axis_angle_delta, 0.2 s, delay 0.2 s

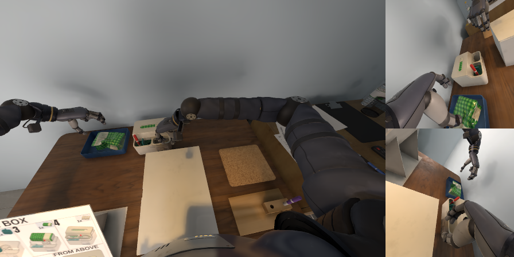R 477 31 211, 1 0 -100, 39 92 1, 27, tips 15 26 125, 24 68 126, 6 68 125, -10 40 66, -21 39 60. L 621 375 218, 9 -16 -98, -47 86 -18, 76, tips 15 -1 124, 23 -92 126, 6 -92 125, -10 -40 66, -22 -39 59. Base. Head -11 49. Camera 127 -15 678, 65 -12 -75, -19 -98 0

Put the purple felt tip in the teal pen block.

right position: -5.9 -8.7 0.7; rotation: -0.05 0.14 0.99 4.3; thumb: 0.0 0.0 0.0; index: 0.0 0.0 0.0; middle: 0.0 0.0 0.0; ring: 0.0 0.0 0.0; little: 0.0 0.0 0.0
left position: 0.0 0.0 0.0; rotation: 0.88 -0.45 0.18 0.1; gripper: 7.6; thumb: 0.0 0.0 0.0; index: 0.0 -0.1 0.0; middle: 0.0 0.0 0.0; ring: 0.0 0.0 0.0; little: 0.0 0.0 0.0
base: 0.0 0.0 0.0
